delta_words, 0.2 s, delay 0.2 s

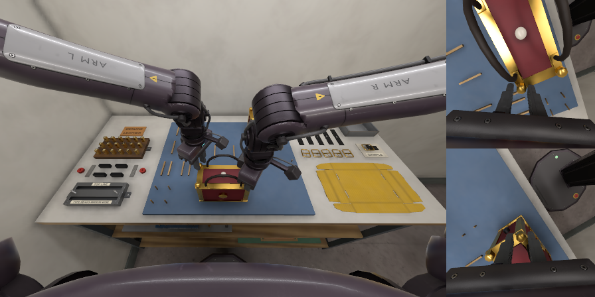R 83 440 227, 0 100 0, -51 0 -86, 24. L -80 440 302, 0 100 0, -51 0 -86, 24. Base. Head 0 50. Camera 588, 0 77 64, 100 0 0

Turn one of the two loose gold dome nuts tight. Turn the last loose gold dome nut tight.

R right 34 up 49 tipaway 0 open 40 L left 34 up 49 near 1 open 41 B500500500
